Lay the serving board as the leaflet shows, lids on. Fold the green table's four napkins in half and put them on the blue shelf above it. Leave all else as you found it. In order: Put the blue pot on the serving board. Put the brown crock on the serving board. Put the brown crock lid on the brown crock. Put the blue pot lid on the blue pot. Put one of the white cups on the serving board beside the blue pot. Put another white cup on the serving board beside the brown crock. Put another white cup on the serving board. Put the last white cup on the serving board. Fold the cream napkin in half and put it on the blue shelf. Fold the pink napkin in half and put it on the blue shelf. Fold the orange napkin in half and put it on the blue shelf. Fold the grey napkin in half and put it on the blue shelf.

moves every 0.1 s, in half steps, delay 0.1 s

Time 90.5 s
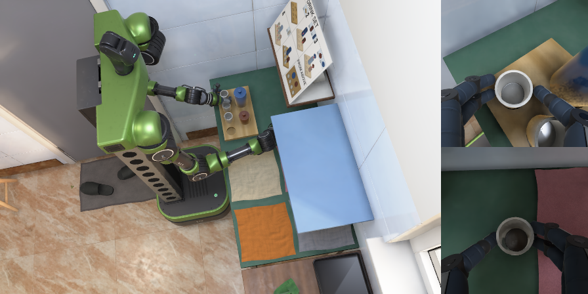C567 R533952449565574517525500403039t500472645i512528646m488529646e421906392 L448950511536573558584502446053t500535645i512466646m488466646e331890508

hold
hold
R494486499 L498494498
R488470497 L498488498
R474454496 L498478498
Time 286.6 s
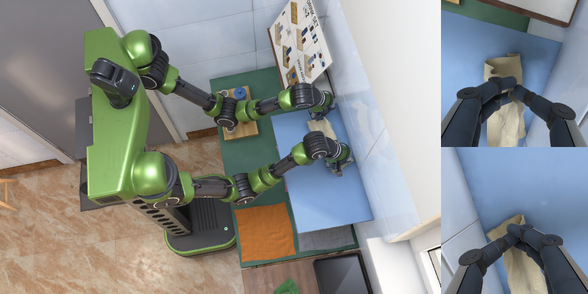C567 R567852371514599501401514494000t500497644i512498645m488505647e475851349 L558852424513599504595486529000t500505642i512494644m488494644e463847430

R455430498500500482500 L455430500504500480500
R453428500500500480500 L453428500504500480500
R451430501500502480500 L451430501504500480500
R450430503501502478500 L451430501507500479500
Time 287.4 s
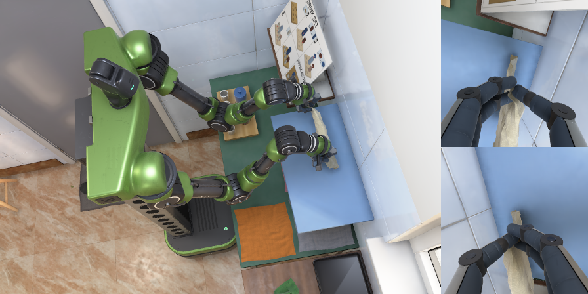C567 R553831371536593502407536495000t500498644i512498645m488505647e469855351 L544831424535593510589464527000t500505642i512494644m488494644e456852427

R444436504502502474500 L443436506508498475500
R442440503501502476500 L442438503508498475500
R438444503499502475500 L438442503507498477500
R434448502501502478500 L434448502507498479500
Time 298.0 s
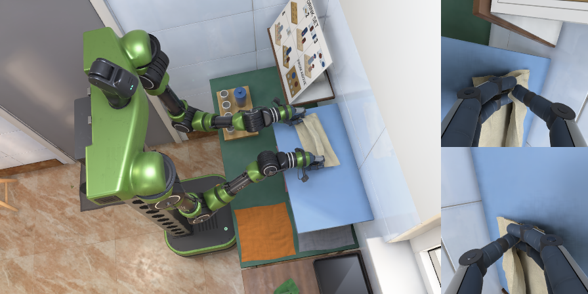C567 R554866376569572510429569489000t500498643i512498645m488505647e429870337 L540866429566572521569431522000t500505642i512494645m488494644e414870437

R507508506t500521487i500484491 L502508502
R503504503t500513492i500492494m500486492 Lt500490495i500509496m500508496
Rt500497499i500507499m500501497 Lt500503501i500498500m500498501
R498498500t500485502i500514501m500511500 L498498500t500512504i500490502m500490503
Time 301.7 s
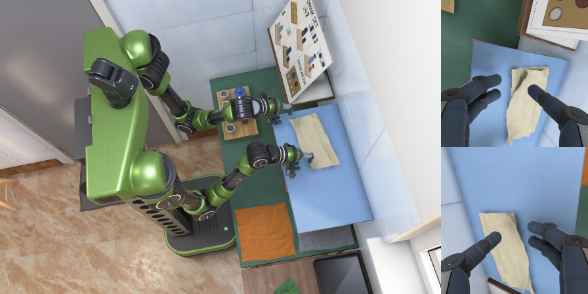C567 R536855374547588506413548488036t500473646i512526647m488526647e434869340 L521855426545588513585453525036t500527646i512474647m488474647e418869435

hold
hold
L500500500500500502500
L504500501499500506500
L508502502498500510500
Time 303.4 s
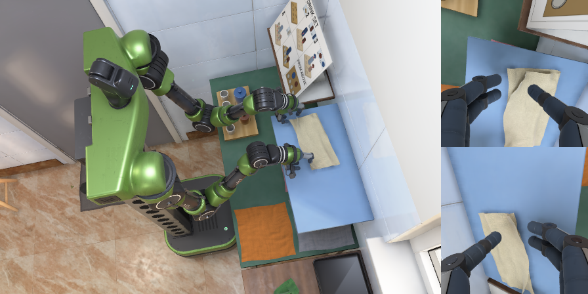C567 R536855374547588506413548488036t500473646i512526647m488526647e434869339 L529857427518598506594481528036t500527646i512474647m488475647e439862433

L518506504493500521500
L516508503493500521500
L514510503493500521500
L512510503493500521500
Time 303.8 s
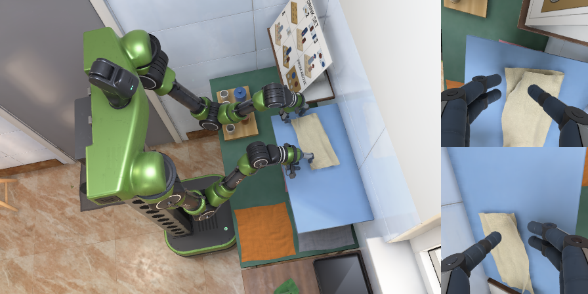C567 R536855374547588506413548488036t500473646i512526647m488526647e434869339 L532858427506600502596494528036t500527646i512474647m488475647e446859433

L512510503493500521500
L512510503493500521500
L512512503493500521500
L508522502496500518500
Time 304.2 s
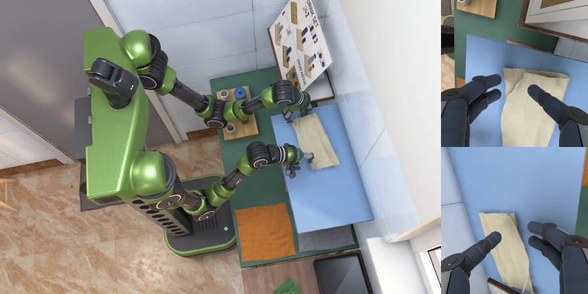C567 R536855374547588506413548488036t500473646i512526647m488526647e434869339 L534860427494600498596506528036t500527646i512474647m488475647e452855433

L500534500497500514500
L484536498
L468530497
L456520494500500502500
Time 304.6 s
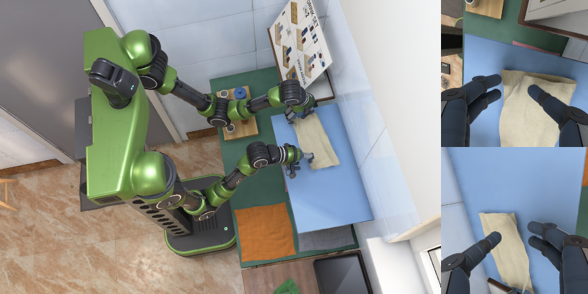C567 R536855374547588506413548488036t500473646i512526647m488526647e434869339 L535865428486599496595515528036t500527646i512474647m488475647e454854434

L452514494
L459514493
L468514495
hold
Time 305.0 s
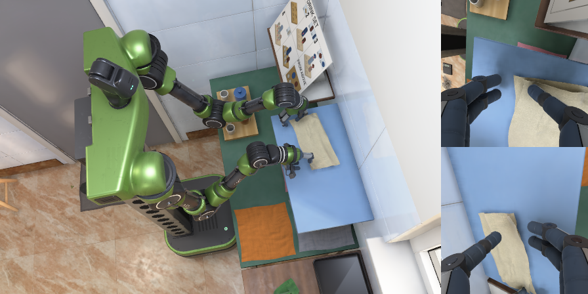C567 R536855374547588506413548488036t500473646i512526647m488526647e434869339 L528868427485599496595515528036t500527646i512474647m488475647e449858434

L490506500
hold
hold
R506500501500500502500t500501500i500499500m500499500 L498490500500500498500t500499500i500501500m500501500
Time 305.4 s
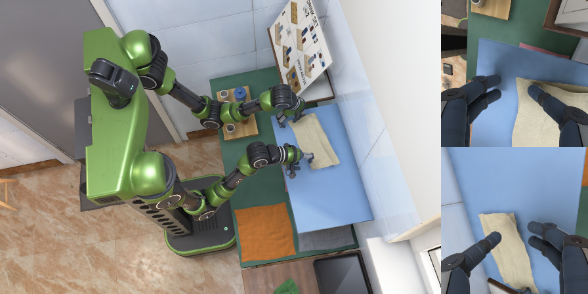C567 R536855374547588506413548488036t500473646i512526647m488526647e434869339 L526869426485599496595515528036t500527646i512474647m488475647e447859434

R516502503t500503500i500497500m500497500 L500480500501500494500t500495499i500504499m500505499
R529504508t500506499i500496499m500495499 L506470499503500488500t500496500i500504500m500503500
R539506511499498504500t500504500i500497500m500496500 L515464497503500484500t500493498i500506498m500506498
R548508515t500505499i500496499m500496499 L526470493505500479500t500498500i500503500m500502500
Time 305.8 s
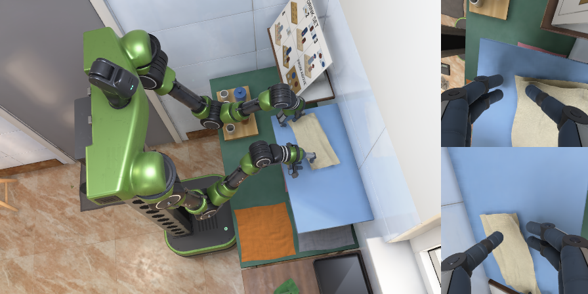C567 R539856375546588506412547488029t500477645i512523646m488523647e436869340 L527866426489599497595512528029t500523645i512477646m488478647e447859434

R556506516499498506500t500511496i500491498m500491497 L537478492508498475500t500495499i500504499m500504499
R560508517t500503500i500496500m500496500 L543488489508498471500t500489497i500509498m500509498
R562508518501498506500t500503500i500498500m500497500 L548492488509498469500t500497501i500503501m500504501
R562508518t500508497i500494498m500493498 L548494488509498469500t500502501i500499501m500499501
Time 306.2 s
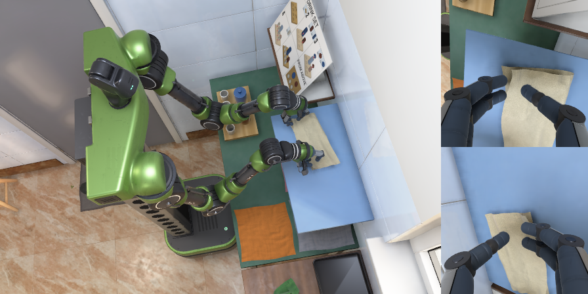C567 R548857377544590506411544487016t500484644i512517646m488517646e443867343 L533863425501600500596499529014t500515643i512484645m488484645e447858433

R562508518501498504500t500502501i500497501m500497501 L548494488509500469500t500497500i500503500m500503500
R562512518499498504500t500501502m500498501 L548494486509500469500t500499501i500502501m500502501
R560514517499498506500i500499502m500499502 L550494487509500469500t500496499i500503499m500504499
R556522516499500506500t500501500i500499500m500499500 L554500487509498469500t500489496i500509497m500509497
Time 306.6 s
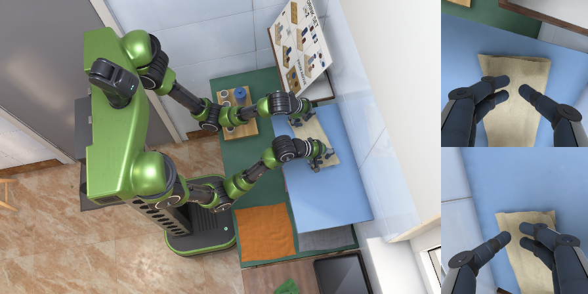C567 R557859380541591507410541486011t500486645i512515646m488514646e451864346 L541862423517598505594482529012t500514645i512485646m488486646e445859431

R550528515499502506500t500509496i500492497m500492497 L556508490508498471500t500499500i500501500m500502500
R540536513499502506500t500501500i500498500m500499500 L553520491508496475500t500495499i500504499m500504499
R529540508t500498501 L546530494507496479500t500505503i500498502m500497502
R517538506 L531534497t500498500i500502500m500502500
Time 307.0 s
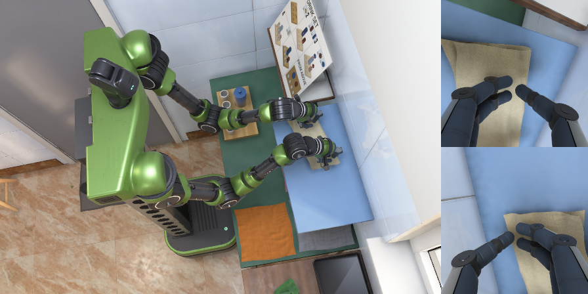C567 R565864382537593505408538486003t500490644i512511646m488510645e458861348 L550864422531595510590468529003t500509643i512489645m488490645e444859430

R508530502 L517534498t500504502i500499501m500498501
R500520502 L507524497i500499501
hold
hold
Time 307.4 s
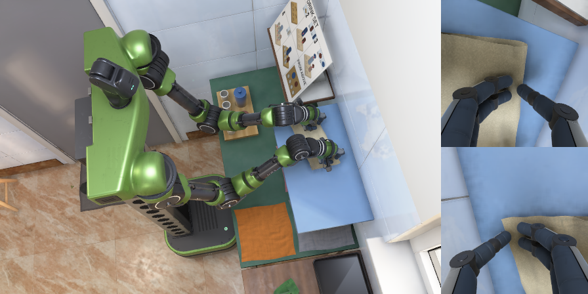C567 R567868383537593505408537486008t500487645i512512647m488512646e458861348 L554869422535593512588463530007t500513645i512489646m488489646e443860430

R498500500
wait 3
L496498501
R496496501 L494496501
hold
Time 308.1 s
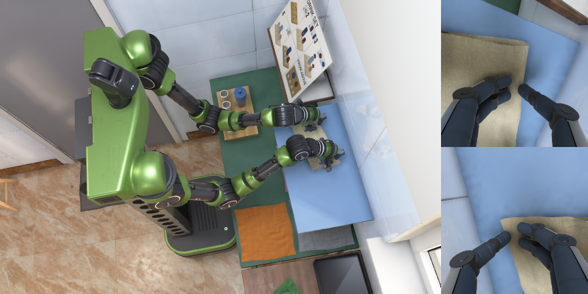C567 R567869383537593505408537486008t500487645i512512647m488512646e458861348 L554869421535593512588463530008t500513645i512488647m488489646e443860430

L496496501
hold
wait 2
R498500500 L498502500
R498502500 L500502500
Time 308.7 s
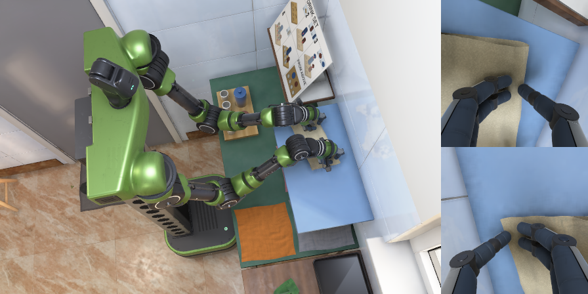C567 R567869383537593505408537486008t500487645i512512647m488512646e458861348 L554869422535593512588463530008t500513645i512488647m488489646e443860430

R498504500 L500504502
R500504502 L502504502
R503504503500502500500 L505504505500502498500
R507504508 L512506509
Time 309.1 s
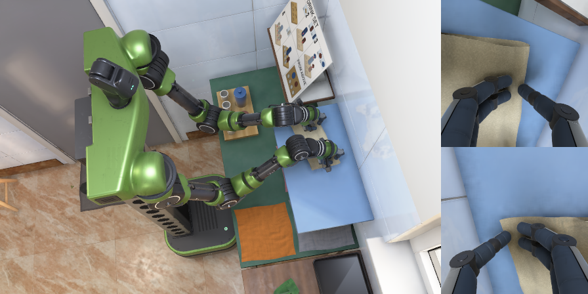C567 R567869383537593505408537486008t500487645i512512647m488512646e457861348 L554869422535593512588463529008t500513645i512489646m488489646e443860430

R512504511500504500500 L518504512500504498500
R515504514500504498500 L523502515500504498500m500499501
R517502514500506498500 L527498518500506498500i500498501
R517500516500506498500 L531496519500506498500m500498501
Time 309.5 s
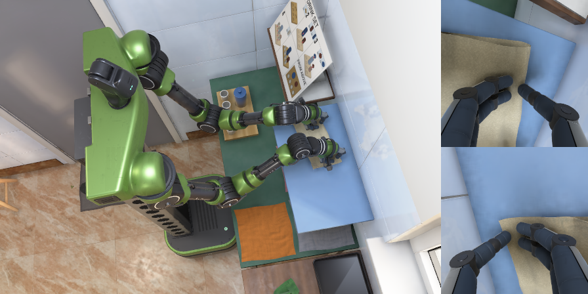C567 R569870384538593505408538488007t500487645i512511646m488512646e459860349 L557869423536593511588462528007t500513645i512489646m488489646e444860430

R517498516500506498500i500502501 L531494519500508498500
R517498516500506498500m500501501 L531492519501508496500i500498501
R517496516500506498500i500503501m500502501 L531492519501508496500
R515496516500506498500 L531492519501508496500
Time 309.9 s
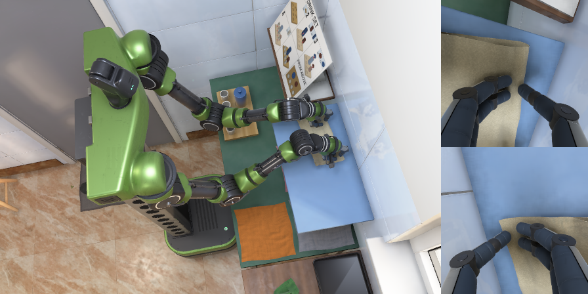C567 R572869386538592504408538491007t500487645i512511646m488512647e461859351 L562869426537592510589461524009t500513645i512488647m488488647e447858432

R515496518500506498500 L531494519m500501500
R515496516500506498500 L533498520500506498500i500501500
R517496516500506498500 L531502517500506498500
R513496513500506498500m500500499 L527504516501506496500
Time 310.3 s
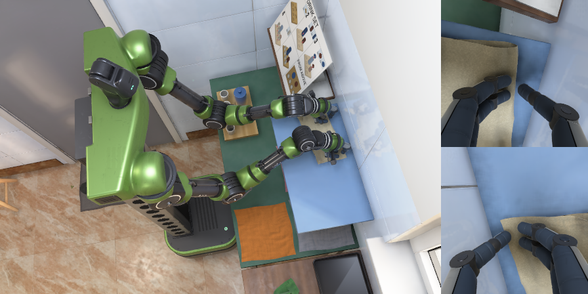C567 R574869389539592503408539494009t500487645i512513647m488513647e463857353 L567868429539592509589460521008t500513645i512488647m488488647e450857433

R510498510 L522502513
R507498508 L514502509500504498500
Ri500500501 Lm500499500
R500500502500500498500i500499500
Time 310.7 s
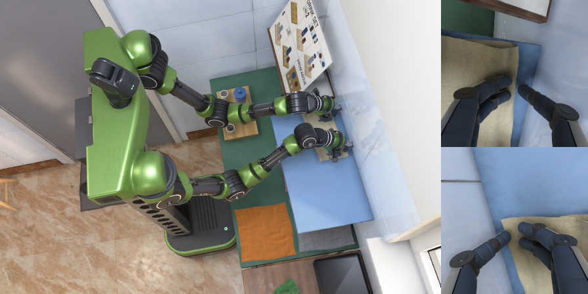C567 R576869391540592502408540496009t500487645i512513647m488513646e465856354 L571869431540591508589459519008t500513645i512488647m488489647e452856434

R498500500
R498500500
Li500499499
Rm500500501
R496490499 L496492499
R494476499500498500500 L494476501500498500500
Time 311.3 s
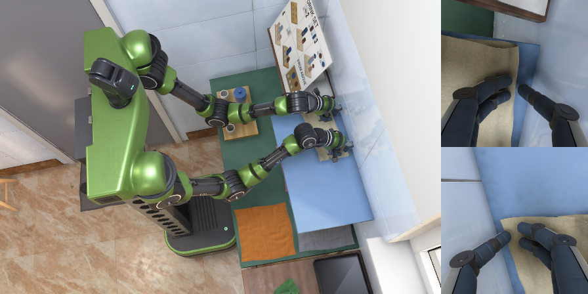C567 R577869391540592502409540496009t500487645i512512647m488513646e465856354 L571869431540591508589459518008t500513645i512488646m488488646e452855434

R482462498t500499500i500501500 L480462498t500501500m500498500
R462452496500496500500 L462450498500496500500i500499501
R434450492t500497500i500503500m500503500 L434448494500496500500t500503500i500497501m500497500
R406452489500496500500 L406452491500494500500
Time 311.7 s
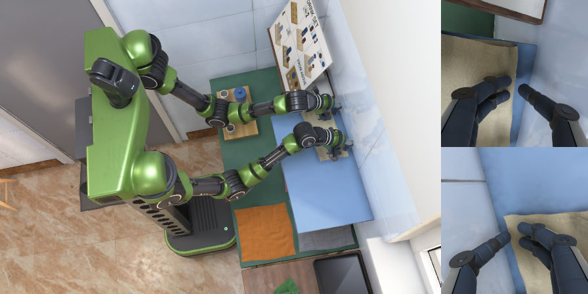C567 R575865390540592502409540495009t500486645i512513647m488513647e465856354 L569865431540591509589459519010t500514646i512487646m488487646e452855434

R388456486t500496500i500504500m500505500 L385458491t500504500i500496500m500496500
R378460485 L375462491500494500500
R374466484500498500500t500496500i500504500m500504500 L371468492t500504500i500496500m500496500
R372474484500498502500 L369474491500496502500i500497500
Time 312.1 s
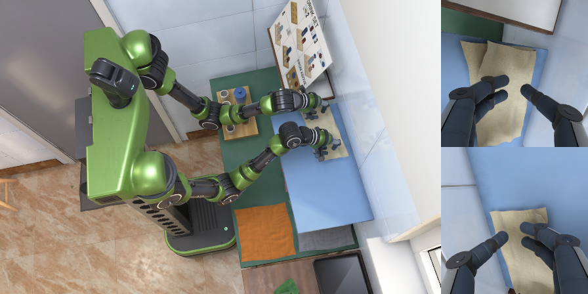C567 R560858389541591503409541494017t500482645i512516647m488517647e457861352 L554858430540591510589459521017t500518646i512484647m488483646e443860433

R372484484t500496500i500504500m500503500 L369482491499498504500t500504500i500496500m500497500
R370490484499500504500 L367488491
R371494482499500504500t500497500i500503500m500503500 L367494491499500504500t500503500i500497500m500497500
R369494481499500504500 L367496491499500504500m500497500
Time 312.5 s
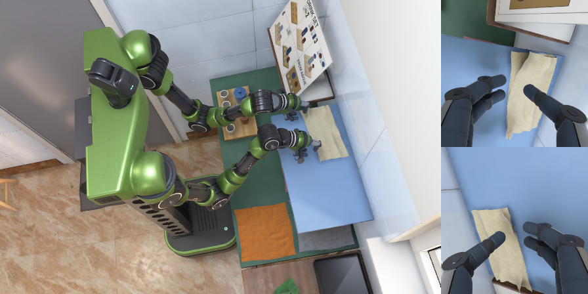C567 R541855386540591504409540493025t500478645i512520647m488520647e445866348 L534855428539591510589459523025t500522646i512480647m488480647e431865434

R373494482499500504500t500497500i500503500m500503500 L371496492499500504500t500503500i500497500m500497500
R381496484499500504500t500498500 L377496491499500504500t500502500
R397496485499500504500t500498500i500502500m500502500 L393496495499500504500t500502500i500498500m500498500
R417498488 L415496495
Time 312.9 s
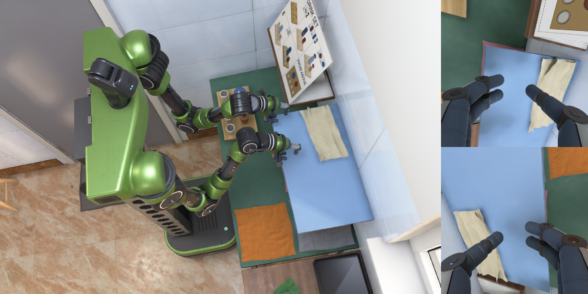C567 R522854383539592503408539493030t500475645i512523647m488523647e434869343 L515854427538592509589461523031t500525646i512477647m488477647e418869436

R441498491 L439498497499500504500
hold
hold
hold
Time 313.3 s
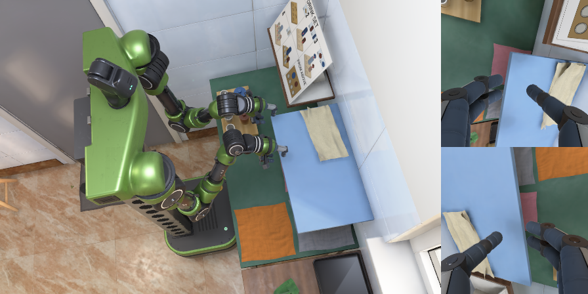C567 R511854382538592503408538493032t500474645i512524647m488524647e427870339 L503854426537593509590462523033t500525646i512476647m488476647e410870438

hold
hold
hold
R484508497500500502500 L484508498
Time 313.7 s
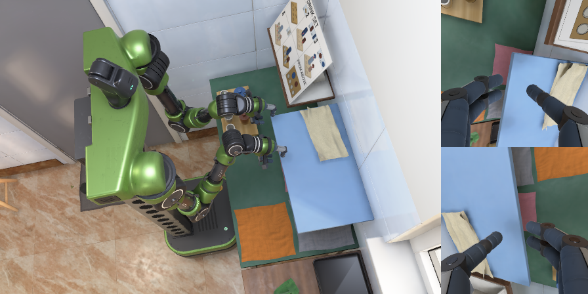C567 R510854382538593503408538493032t500474645i512524647m488524647e427870339 L503854426536593509590463523033t500526646i512476647m488476647e410870438

R469520493 L468522497500500502500
R450540487499498506500 L448540495501502504500
R436558482 L434556494
R436580482499498506500 L434580494501502504500
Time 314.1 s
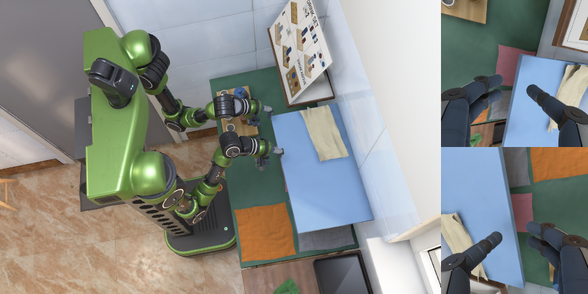C567 R506857381536593503407536492032t500474645i512524647m488524647e424871337 L499858425535593509590464523033t500526646i512476647m488476647e406871439

R444602484499498504500 L444602494
R459620489 L462622496
R475632494 L476632499
R490638498 L490638500
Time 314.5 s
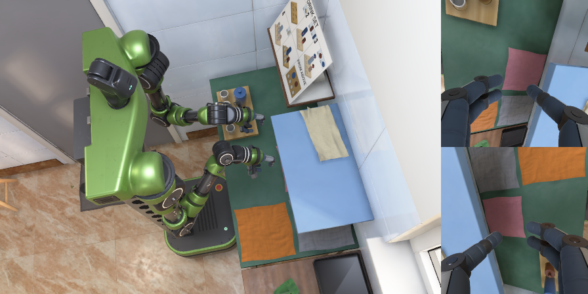C567 R498873378534594503406534491032t500474645i512524647m488524647e412870324 L491873424534594509591465522033t500526646i512476647m488476647e390870446

R500640500501500496500 L502638502498500498500
R516638502502500492500 L518636504499500494500
R530634505503498488500 L531634507503500488500
R545630508501498486500 L543630508503502484500
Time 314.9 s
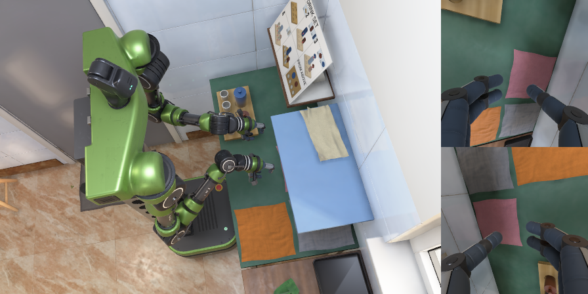C567 R499894378536593503407536492032t500474645i512524647m488524647e404868316 L491894425535593509591464522033t500526646i512476647m488476647e380868451

R556624508502498484500 L556624508503502484500
R567608511501500486500 L567606511503502486500
R573588512503500488500 L573586512503500488500
R569562511502500490500 L569564511502500490500
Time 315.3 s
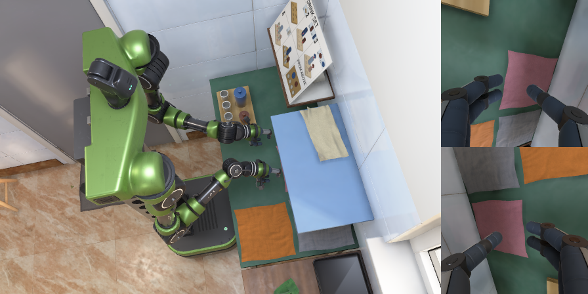C567 R508913380543590503410543491032t500474645i512524647m488524647e404868318 L500913426542590511588457521033t500526646i512476647m488476647e381868449

R557544509502500492500 L559544509502500492500
R538524506 L538524506
hold
L506502501
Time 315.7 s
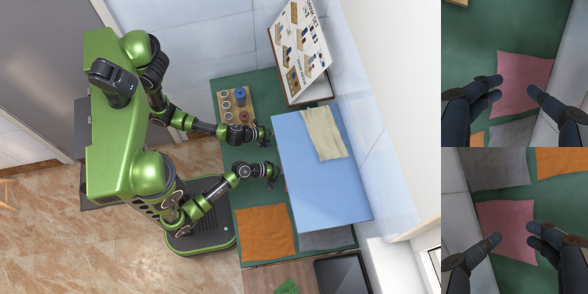C567 R517920381546589504412546492032t500474645i512524647m488524647e408870323 L509920428545589511586454521033t500526646i512476647m488476647e387870446

hold
hold
hold
hold
R500500500 L498500500
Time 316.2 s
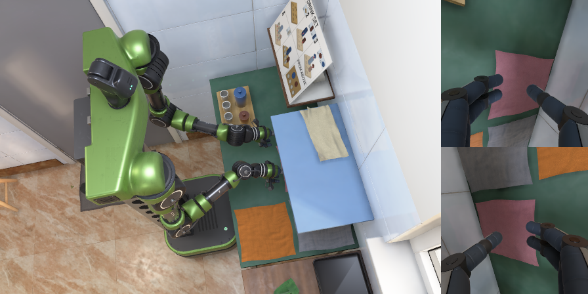C567 R517920382546589504412546492032t500474645i512524647m488524647e409870324 L510920428545588511586453521033t500526646i512476647m488476647e388870445

R498508500e500510500 L498508500e498510500
R498524500e500524500 L496524499e498524500
R498544500e500542500 L496542499e498540500
R498560500e500552500 L498560500e500552500
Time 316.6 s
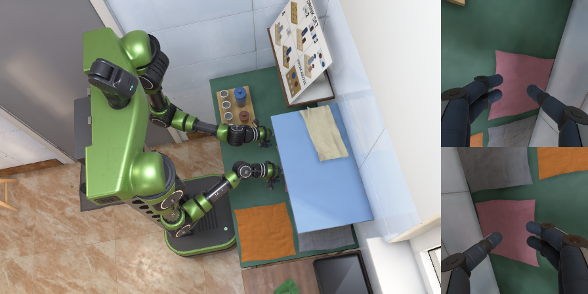C567 R517921382546589504412546492032t500474645i512524647m488524647e409871324 L510921428545588511586453521033t500526646i512476647m488476647e388871445

R498566500e500558500 L498566500e500558500
R498564500e500560500 L498566500e500560500
R498560500e500560500 L498560500e500560500
R498558500e500560500 L498558500e500560500
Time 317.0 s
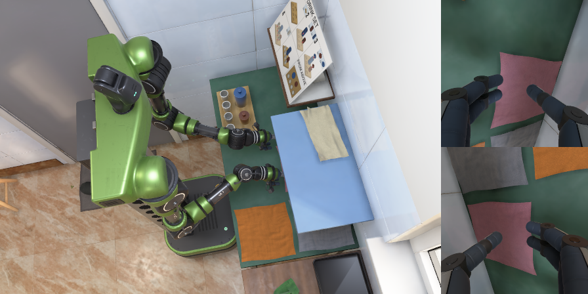C567 R517931382546589504412546492032t500474645i512524647m488524647e409879324 L510931428545588512586453521033t500526646i512476647m488476647e388879445

R498550500e500560500 L498550500e498560500
R498536500e498550500 L498536500e498550500
L498518500
hold
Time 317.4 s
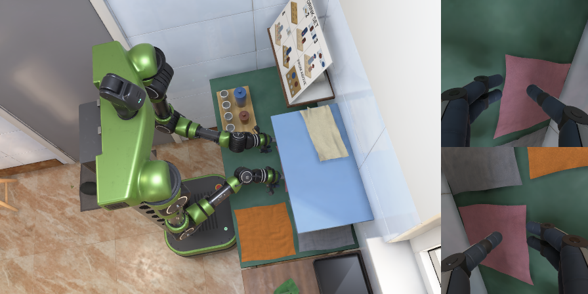C567 R517939381546589504412546492032t500474645i512524647m488524647e409888324 L510939428545588511586453521033t500526646i512476647m488476647e388888445

hold
hold
R500500500 L500500500
R510504500500500502500 L512504503500500502500
R526510504499500506500 L525510506499502506500
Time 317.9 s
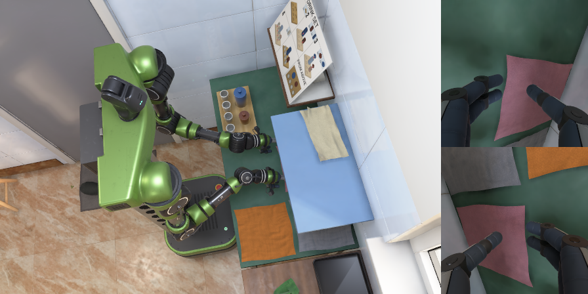C567 R517940381546589504412546492032t500474645i512524647m488524647e409890324 L510940428545588511586453521033t500526646i512476647m488476647e388890446

R546518506498500510500 L547518508498502510500
R563526510499500514500 L567524511497504514500
R581532512498500518500 L585530515494504517500
R592536512498498520500 L595534517494504519500
